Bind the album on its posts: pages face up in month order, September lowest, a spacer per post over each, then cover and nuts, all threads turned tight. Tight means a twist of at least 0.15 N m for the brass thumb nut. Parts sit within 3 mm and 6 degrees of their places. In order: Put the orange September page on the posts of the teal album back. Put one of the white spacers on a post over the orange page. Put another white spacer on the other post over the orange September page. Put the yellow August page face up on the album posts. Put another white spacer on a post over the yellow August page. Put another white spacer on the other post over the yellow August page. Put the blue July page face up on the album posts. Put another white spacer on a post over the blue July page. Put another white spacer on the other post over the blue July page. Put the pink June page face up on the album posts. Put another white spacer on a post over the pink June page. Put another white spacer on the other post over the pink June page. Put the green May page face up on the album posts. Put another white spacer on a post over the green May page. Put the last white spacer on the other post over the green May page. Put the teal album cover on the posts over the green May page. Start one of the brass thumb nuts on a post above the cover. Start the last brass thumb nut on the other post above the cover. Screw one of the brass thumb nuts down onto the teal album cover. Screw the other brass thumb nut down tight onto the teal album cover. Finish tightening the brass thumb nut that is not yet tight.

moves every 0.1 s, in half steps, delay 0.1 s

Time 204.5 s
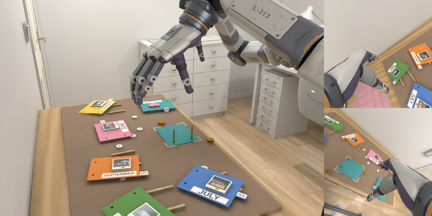C523 R523563519500600500406500466096t515488623i521606624m504606625r487607622l472604602e587569574 L499550391500600500594500534096t515512623i521394624m504394625r487393622l472396602e576535345

hold
B500497500
B500489500
B500478500
B500466500
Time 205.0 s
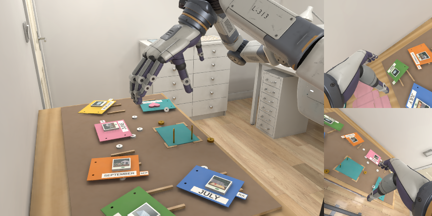C523 R521563523500600500406500466096t515488623i521606624m504606625r487607622l472604602e586569579 L498550394500600501594500534096t515512623i521394624m504394625r487393622l472396602e574535349

B500456500
B500447500
B500442500
B500437500
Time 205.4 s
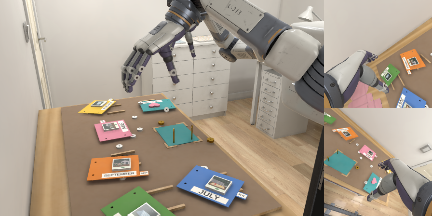C523 R513563547500600500406500466096t515488623i521606624m504606625r487607622l472604602e578569599 L489550419500600500594500534096t515512623i521394624m504394625r487393622l472396602e567535370

B500434500
B500433500
B500433500
B501436500
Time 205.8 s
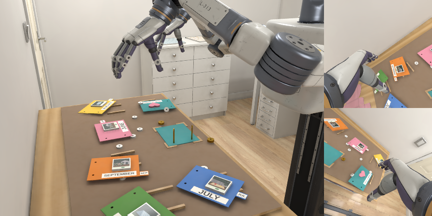C523 R504564571500600500406500466096t515488623i521606624m504606625r487607622l472604602e569569626 L480550443500600500594500534096t515512623i521394624m504394625r487393622l472396602e557535396

B501441500
B500447500
B499455500
B500466500
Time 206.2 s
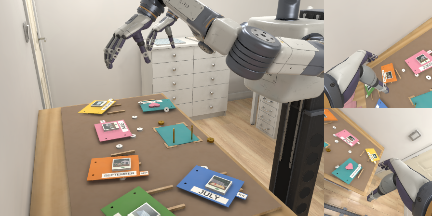C523 R496564593500600500406500466096t515488623i521606624m504606625r487607622l472604602e561569648 L472550465500600500594500534096t515512623i521394624m504394625r487393622l472396602e549535418

B501477500
B500487500
hold
hold
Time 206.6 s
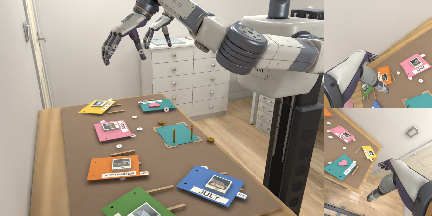C523 R493564599500600500406500466096t515488623i521606624m504606625r487607622l472604602e558569654 L469550471500600500594500534096t515512623i521394624m504394625r487393622l472396602e546535425

hold
hold
hold
hold
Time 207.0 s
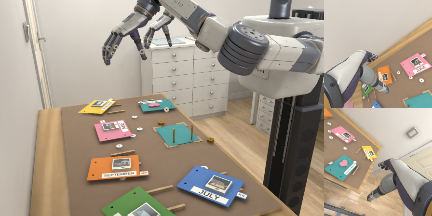C523 R494563598500600500406500466096t515488623i521606624m504606625r487607622l472604602e558569653 L470550470500600500594500534096t515512623i521394624m504394625r487393622l472396602e547535424

hold
hold
hold
hold
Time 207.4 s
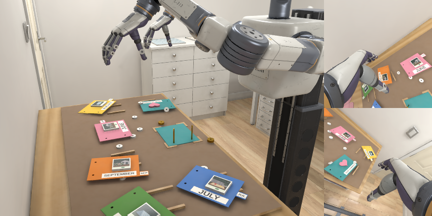C523 R494563599500600500406500466096t515488623i521606624m504606625r487607622l472604602e558569654 L470550470500600500594500534096t515512623i521394624m504394625r487393622l472396602e547535424

hold
Rr500499500
Ri501500500m501500500r500480501l501492504
Ri502500500m502500500r501448487l503463506
Ri502500500r502438457l507439486
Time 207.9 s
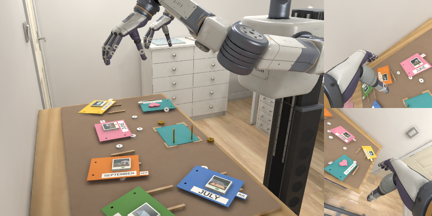C523 R494563599500600500406500466096t515488623i522605624m505606625r487593623l472599605e558569654 L470550470500600500594500534096t515512623i521394624m504394625r487393622l472396602e547535424

Rr502459447l506447460
Rl505474456
Rr501499488l500496474
Rr500500498l500500491
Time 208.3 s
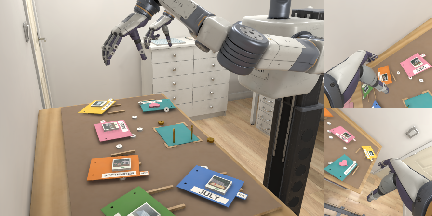C523 R494563599500600500406500466096t515488623i523606624m506606625r490540570l479538565e558569654 L470550470500600500594500534096t515512623i521394624m504394625r487393622l472396602e547535424

Rr500500498
Rr500500498l501500498e491508495
Rr500500498l501500498e485518491
Rr500500498e480522488
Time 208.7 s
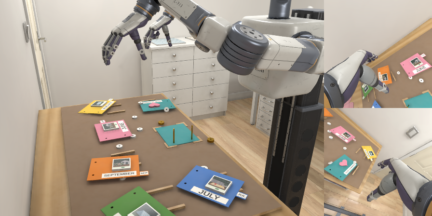C523 R494563599500600500406500466096t515488623i523606624m506606625r490540568l479538562e557571653 L470550470500600500594500534096t515512623i521394624m504394625r487393622l472396602e547535424

Rl500500499e479524486
Re478526485
Rl500501499e478524485
Re475526482
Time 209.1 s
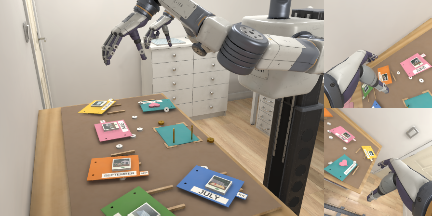C523 R494563599500600500406500466096t515488623i523606624m506606625r490540566l479539560e552576650 L470550470500600500594500534096t515512623i521394624m504394625r487393622l472396602e547535424

Re473526478
Re471528477
Re470528475
Rt500503501i500496501m500496500e470524475 L502500499
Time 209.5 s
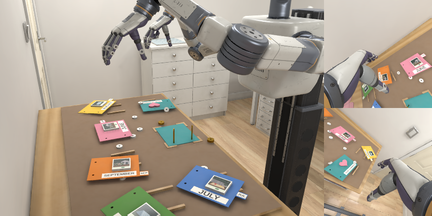C523 R494563599500600500406500466096t515488623i523606624m506606625r490540566l479539560e546582645 L470550470500600500594500534096t515512623i521394624m504394625r487393622l472396602e547535424

R497504480t500512501i500485501m500488500e471514480 L516508488500504500500
R492512455500502500500m500488500 L533520471500508500500
R487518426500504500500t500512500i501489500m500488500 L554532452500512500500
R485522404500504500500t500511500i501491500m500488500 L567540439500516500500
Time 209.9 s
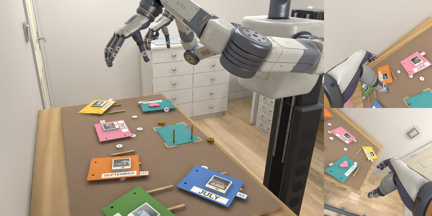C523 R492566590500600500406500467076t515500624i523590625m506593625r490540566l479539560e542581643 L476553465500600500596500530096t515512623i521394624m504394625r487393622l472396602e551539416

R485524402t500506500i500495500m500490500 L570542437500516500500
R487522413498504501500t500506500i500496500m501495500e478432507 L563538444502514499500
R486522422497504500500t500505500e456466484 L558534451502514499500
R484524416497504500500t501516499i499493500m500494499r500500497l500500498e430506454 L561536448502516499500
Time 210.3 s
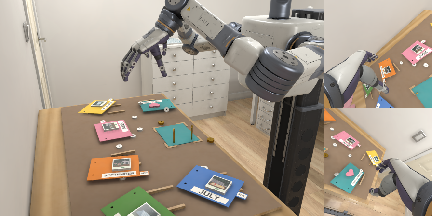C523 R489571572500600500405500470060t515509624i524584626m507584625r490540566l479539560e536569644 L490562453500600500598500519096t515512623i521394624m504394625r487393622l472396602e565548401

R482526407497504500500t500504500i500498500m500497500r500500499l500500499e418518432 L563540442499516498500
R483526398498504501500t500498500m499500500r500500501l500500501e419514424 L568544435499516498500
R482526394498504501500m500502501l500500501e419524408 L576546432500518500500
R483528393500504500500i500501500m500502500r500500501e424532395 L579546432502518499500
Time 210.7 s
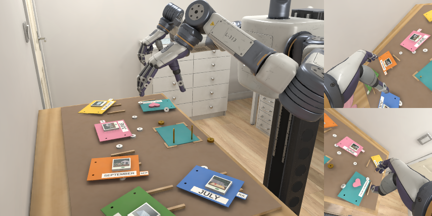C523 R486575554500600499404500472053t515513624i524582626m506582625r490540566l479539560e518573628 L502569442500600499600500508096t515512623i521394624m504394625r487393622l472396602e585555389

R482528391500504500500i500501500 L577544433502518499500
R482530394500504500500 L577546433502518499500
R482530394498504501500 L577546433500518500500
R482528394498504501500 L579546432500518500500
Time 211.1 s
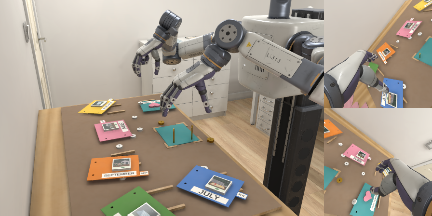C523 R481582528500600499403500475057t515511624i524583626m506583625r490540566l478539560e506579605 L521580426500600500600500493096t515512623i521394624m504394625r487393622l472396602e613557383

R482528394498506501500 L579546432500520500500
R482528394 L576544434500518500500
R482530391499504498500e477486416 L571542435500516500500
R481528393499504498500e477466426 L557534449500514500500
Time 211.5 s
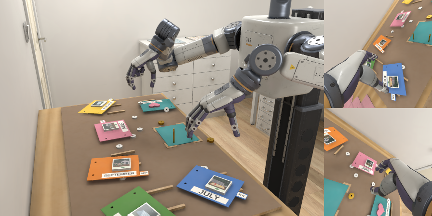C523 R477588505501600498402501479057t515511624i524583626m506583625r490540566l478539560e501580585 L537590412500600500598500480096t515512623i521394624m504394625r487393622l472396602e639551385

R480526395498506501500e485476420 L540524463500510500500
R479528394e494490410 L522514480
R482530394498504501500
R482528394497504500500e506488411
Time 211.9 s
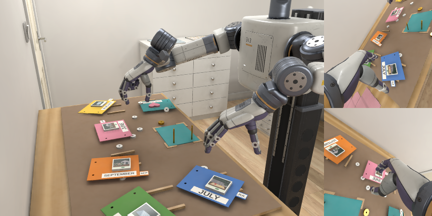C523 R473594483501600498402500482057t515511624i524583626m506583625r490540566l478539560e499576566 L542593407499600500597501476096t515512623i521394624m504394625r487393622l472396602e646547387

R482528394497504500500e505472414
R480528395497506500500e511472412
R481528393
R482528394498504501500e531480404
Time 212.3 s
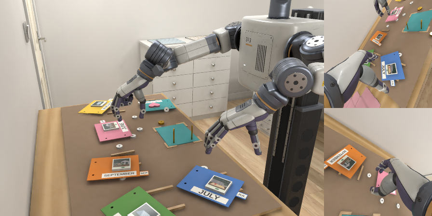C523 R469600460501600498401501485057t515511624i524583626m506583625r490540566l478539560e502571546 L542593407500600500597500476096t515512623i521394624m504394625r487393622l472396602e646547387

R482530394498504501500e534460401
R482532404497504500500e536450407
R483534418497504500500e544458414
R488532446e537474440
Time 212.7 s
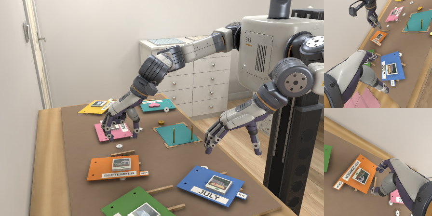C523 R466606442501600498401501488057t515511624i524583626m506583625r490540566l478539560e510562526 L542593407500600500597500476096t515512623i521394624m504394625r487393622l472396602e646547387

R494530474e520490471
R497522493497502500500e507496492
hold
hold
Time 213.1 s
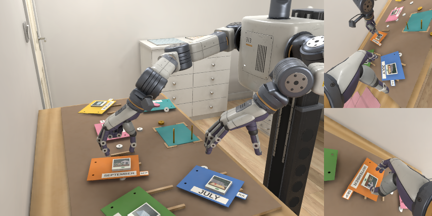C523 R465611437501600496401500489057t515511624i524583626m506583625r490540566l478539560e513561522 L542593407500600500597500476096t515512623i521394624m504394625r487393622l472396602e646547387

hold
hold
hold
R503520500
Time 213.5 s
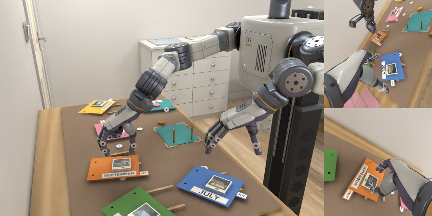C523 R465611436501600496401500489057t515511624i524583626m506583625r490540566l478539560e513561522 L542593407500600500597500476096t515512623i521394624m504394625r487393622l472396602e646547387

R504538499502498499500
R504542499
R502534499
R502524499
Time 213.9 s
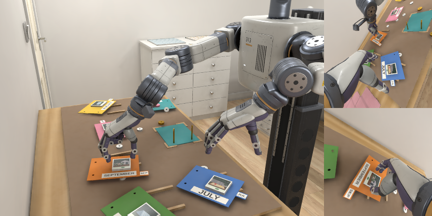C523 R466618436501600497401501488057t515511624i524583626m506583625r490540566l478539560e514565521 L542593407500600500597500476096t515512623i521394624m504394625r487393622l472396602e646547387

R500516500
R500508500
hold
R500500500
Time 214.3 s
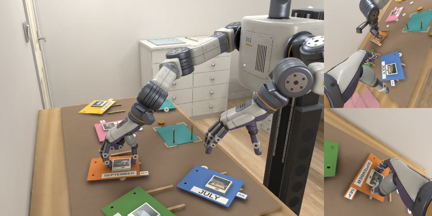C523 R466621436501600497401501488057t515511624i524583626m506583625r490540566l478539560e515566521 L542593407500600500597500476096t515512623i521394624m504394625r487393622l472396602e646547387

Rt500505500i500495500m500495500
hold
Rt500505500i500495500m500495500
Rt500501500i500499500m500499500
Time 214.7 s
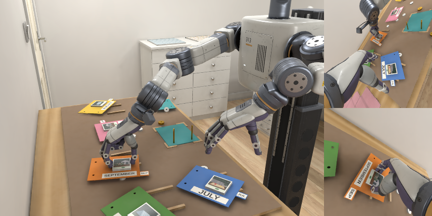C523 R466621436501600497401501488051t515514624i524579626m506579625r490540566l478539560e515566521 L542593407500600500597500476096t515512623i521394624m504394625r487393622l472396602e646547387

Rt500507499i500497499m500497499r500500499l501500499
Rt500508499r500500497l501500497
Ri500496499
Rt500507500m500496500r500500497
Ri499496500r500501498l500501498
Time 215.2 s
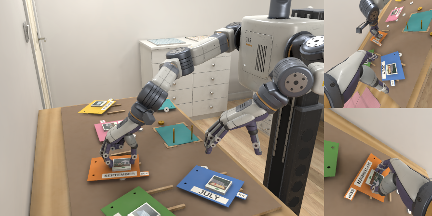C523 R466621436501600497401501488047t515516624i524578625m506578625r490540563l479539557e515566521 L542593407500600500597500476096t515512623i521394624m504394625r487393622l472396602e646547387

Rt500507499r500501498
Rt500507499i500496500m500496499
Ri500496500m500495499
Rt500505500
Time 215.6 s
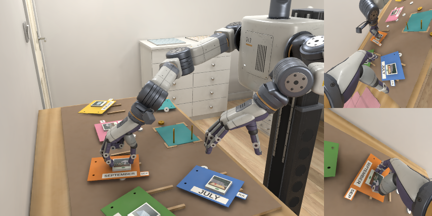C523 R466620436501600497401501488041t515520624i524575625m506577625r490541561l479540555e515565521 L542593407500600500597500476096t515512623i521394624m504394625r487393622l472396602e646547387

R500502500i500497500
Rt500506500i500497500m500496500r500501499l500500499
Rt501507499i500497500r500501498
Rt501509498m500495499l500500498
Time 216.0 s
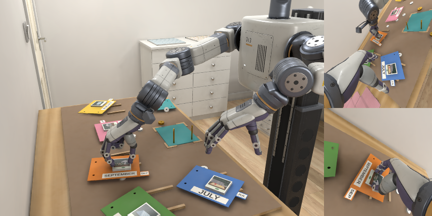C523 R466620436501600497401501488039t515521624i524573625m506576625r490541561l479540555e515565521 L542593407500600500597500476096t515512623i521394624m504394625r487393622l472396602e646547387

Rt501510498i499496499r500501498
hold
Rt501512498i499495499m500493498r500501498l500501498
R500502500t501513497r499501498
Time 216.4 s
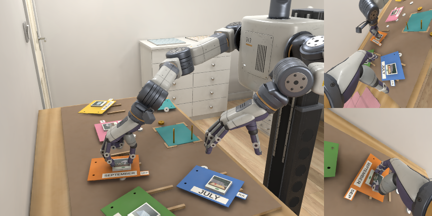C523 R466620436501600497401501488039t515521624i523573625m506576625r490542558l478541553e515565521 L542593407500600500597500476096t515512623i521394624m504394625r487393622l472396602e646547387

R500490500
R501476504499498498500
R508466519500484500500
R517464540500466500500e441488583
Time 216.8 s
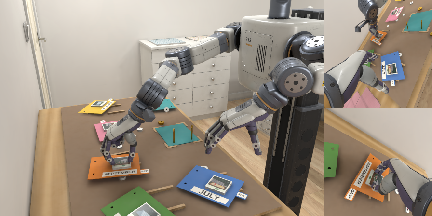C523 R467616438501600497401501484039t515521624i523573625m507576625r489543557l478541552e512564525 L542593407500600500597500476096t515512623i521394624m504394625r487393622l472396602e646547387

R527468563498450501500
R534472578500438503500
R539476584501434502500
R539478584500432500500
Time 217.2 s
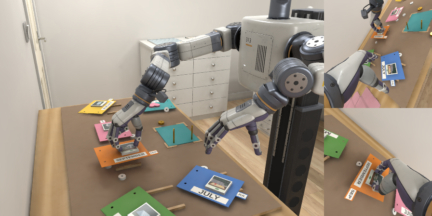C523 R473610453500600497416499446039t515521624i523573625m507576625r489543557l478541552e499563551 L542593407500600500597500476096t515512623i521394624m504394625r487393622l472396602e646547387

R539478581500432500500e476492624
R538476580500432500500
R538476582500432500500
R538476582500430500500
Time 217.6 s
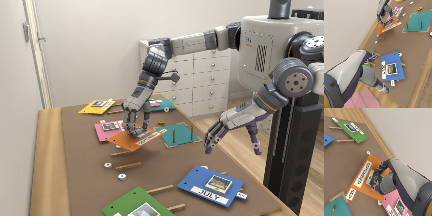C523 R480606468500600498446498416039t515521624i523573625m507576625r489543557l478541552e496562575 L542593407499600500597500476096t515512623i521394624m504394625r487393622l472396602e646547387

R538478582500432500500
R537478581500432500500
R538478582500432500500
R537480578500434500500
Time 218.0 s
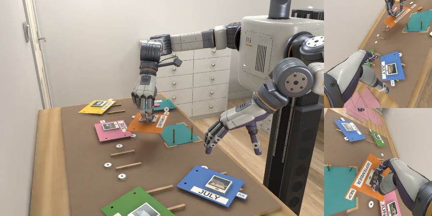C523 R489601487500600498498498400039t515521624i523573625m507576625r489543557l478541552e498561593 L542593407500600500597500476096t515512623i521394624m504394625r487393622l472396602e646547387

R532488569502442499500
R525498554502452499500e509500531
R515512534502470499500
R507522518502484499500
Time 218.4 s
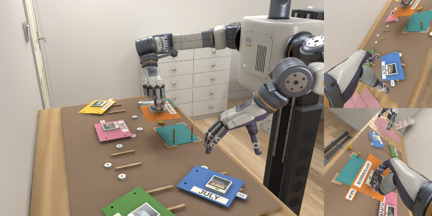C523 R494600499500600499531499405039t515521624i523573625m507576625r489543557l478541552e500562601 L542593407500600500597500476096t515512623i521394624m504394625r487393622l472396602e646547387

R504518505
hold
hold
hold
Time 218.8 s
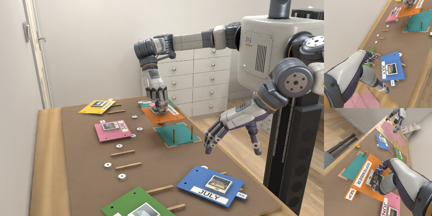C523 R495602500501600499534499406039t515521624i523573625m507576625r489543557l478541552e500563601 L542593407500600500597500476096t515512623i521394624m504394625r487393622l472396602e646547387

hold
R519500495
R538502490
R552502484499502498500
R552504484
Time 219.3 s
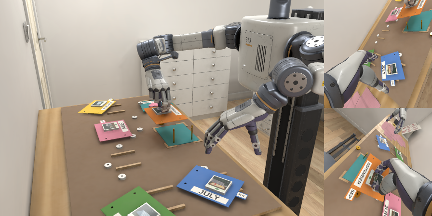C523 R500602498501600499534499406039t515521624i523573625m507576625r489543557l478541552e500564600 L542593407500600500597500476096t515512623i521394624m504394625r487393622l472396602e646547387

R543510486
R528518490
R515518496
R504516499
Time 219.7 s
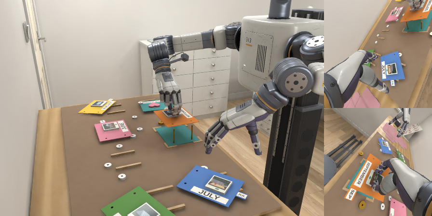C523 R508605495501600499533499406039t515521624i523573625m507576625r489543557l478541552e500565599 L542593407500600500597500476096t515512623i521394624m504394625r487393622l472396602e646547387

hold
hold
R500500500
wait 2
R500502500
R500504500
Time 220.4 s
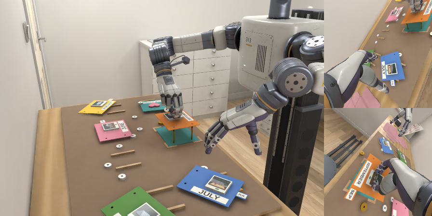C523 R508607495501600499533498406039t515521624i523573625m507576625r489543557l478541552e500566599 L542593407500600500597500476096t515512623i521394624m504394625r487393622l472396602e646547387

R500506500
R500506500
R500506500
R500504500
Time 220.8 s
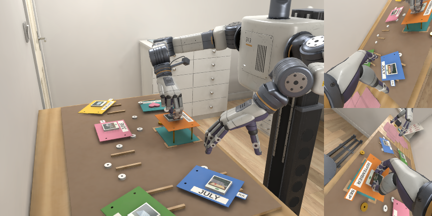C523 R508608495501600499533498406039t515521624i523573625m507576625r489543557l478541552e500567599 L542593407500600500597500476096t515512623i521394624m504394625r487393622l472396602e646547387

hold
hold
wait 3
R500510500
R500520500
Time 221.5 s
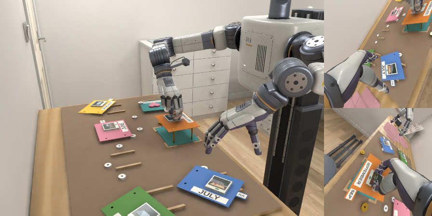C523 R508609495501600499533498406039t515521624i523573625m507576625r489543557l478541552e501567599 L542593407500600500597500476096t515512623i521394624m504394625r487393622l472396602e646547387

R501524502
R500524500498500501500
R500522500e502506503
R500522500e501502502
